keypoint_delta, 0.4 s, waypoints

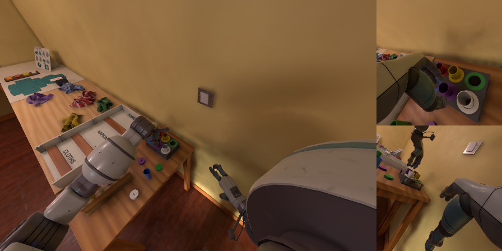R 151 670 261, -21 82 54, -30 -58 76, 119, tips 21 -14 152, 30 130 154, 6 130 154. L -203 618 505, 1 100 -1, 23 -1 -97, 48, tips 22 -24 153, 34 -92 154, 9 -92 154. Camera 742, 0 70 71, 100 0 0

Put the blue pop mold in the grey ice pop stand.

R499500499501500501501500501t500500500i500500500m500500500 L481503347492501496504500507t500501500i500499500m500499500
